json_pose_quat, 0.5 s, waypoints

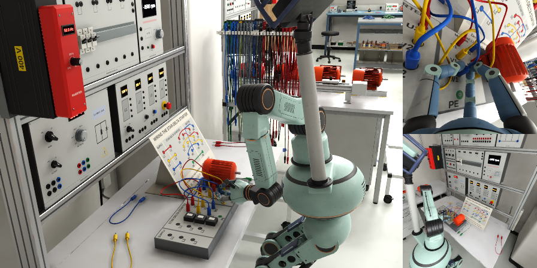R 260 209 74, 85 -42 -32, -36 -90 23, 3, tips 0 -19 145, 6 0 147, -4 3 148. Base. Camera -184 1589 881, 33 -87 -36, -94 -34 -3
{"arm": {"position": [0.260, 0.209, 0.074], "rotation": [0.201, 0.808, -0.085, 0.547], "gripper": 0.003, "thumb": [0.000, -0.019, 0.145], "index": [0.006, 0.000, 0.147], "middle": [-0.004, 0.003, 0.148]}, "base": [0.000, 0.000, 0.000]}

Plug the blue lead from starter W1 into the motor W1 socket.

{"arm": {"position": [0.260, 0.210, 0.074], "rotation": [0.201, 0.809, -0.085, 0.545], "gripper": 0.019, "thumb": [0.000, -0.035, 0.145], "index": [0.007, 0.004, 0.147], "middle": [-0.007, 0.005, 0.148]}}
